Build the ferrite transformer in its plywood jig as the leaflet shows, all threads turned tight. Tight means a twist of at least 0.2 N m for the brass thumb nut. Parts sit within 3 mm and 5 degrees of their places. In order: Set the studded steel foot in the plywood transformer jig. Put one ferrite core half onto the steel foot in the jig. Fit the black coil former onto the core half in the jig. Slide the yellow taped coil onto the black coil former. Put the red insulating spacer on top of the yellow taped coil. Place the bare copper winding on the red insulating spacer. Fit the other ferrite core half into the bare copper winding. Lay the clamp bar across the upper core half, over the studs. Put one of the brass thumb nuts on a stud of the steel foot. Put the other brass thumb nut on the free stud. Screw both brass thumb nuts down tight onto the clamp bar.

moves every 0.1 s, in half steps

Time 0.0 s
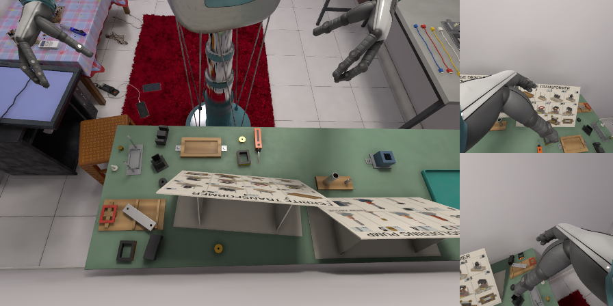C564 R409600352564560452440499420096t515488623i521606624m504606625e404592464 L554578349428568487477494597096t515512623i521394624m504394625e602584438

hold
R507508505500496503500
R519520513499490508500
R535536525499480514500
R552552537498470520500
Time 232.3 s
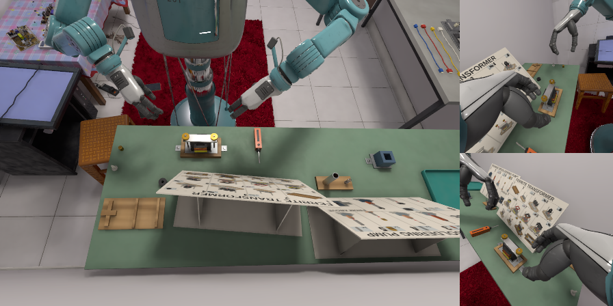C564 R450637355539591516539500408046t515516624i524577625m506577625e372628411 L514637358468591528565500576046t515484624i524423625m506422626e590600418

hold
hold
hold
hold
hold
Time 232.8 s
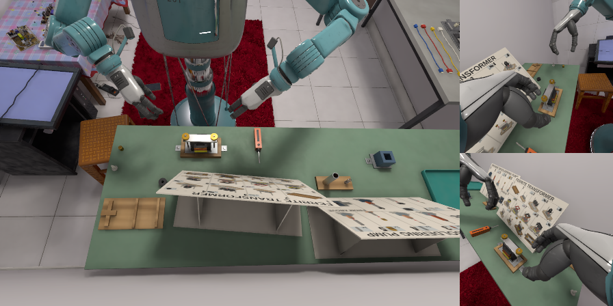C564 R450637355539591516538500408046t515516624i524577625m506577625e372628411 L514637358468591528565500576046t515484624i524423625m506422626e590600418

done
